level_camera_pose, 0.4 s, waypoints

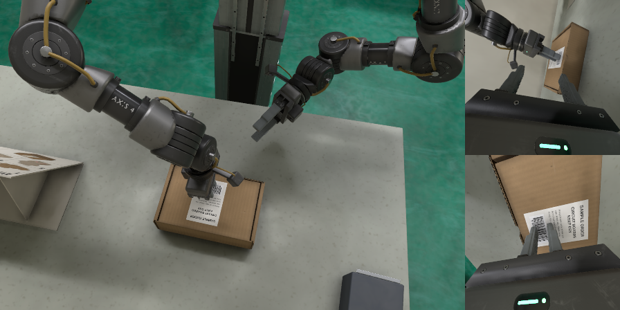R -28 852 311, 14 99 -3, -21 0 -98, 19. L 86 773 429, -69 15 -71, 4 98 18, 70. Base. Camera 943, 3 90 43, 100 -3 0
R493713328514599497479500402019 L521693357431515429504598518070 B500500500

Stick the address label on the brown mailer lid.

R492708328516599496479500402020 L521693357431515429503598518070
